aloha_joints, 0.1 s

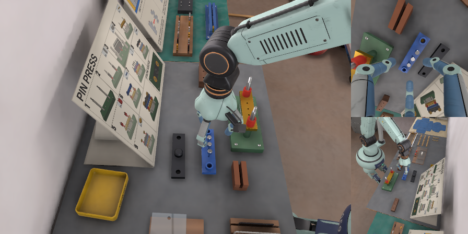R joints 4 12 104 0 53 -25, 440 -29 96, -1 -1 -100, 93 36 -1, 66, tips 0 -41 147, 35 20 147, -35 21 146. Torso joints 155. Base. Camera 356 408 689, 25 -58 -78, -92 -39 0
[0.062, 0.216, 1.816, 0.007, 0.925, -0.435, 0.46, 0.000, -0.041, 0.147, 0.035, 0.020, 0.147, -0.035, 0.021, 0.146, 0.155, 0.000, 0.000, 0.000]

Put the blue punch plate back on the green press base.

[0.032, 0.266, 1.839, 0.007, 0.837, -0.414, 0.46, 0.000, -0.042, 0.147, 0.035, 0.020, 0.147, -0.035, 0.022, 0.146, 0.155, 0.000, 0.000, 0.000]
